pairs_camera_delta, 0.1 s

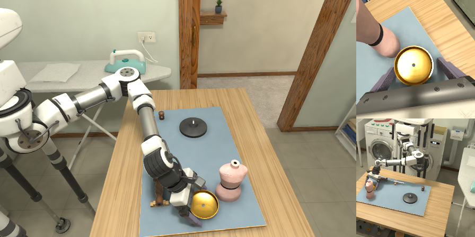R 72 277 674, 56 69 45, -22 65 -72, 110. Base. Camera 680, -2 -76 -65

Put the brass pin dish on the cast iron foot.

position x=+0 y=+0 z=+0 rotation rx=+0.1 ry=-0.1 rz=+0.0 grip=-40 | base forward=+0 left=+0 turn_left=+0.0
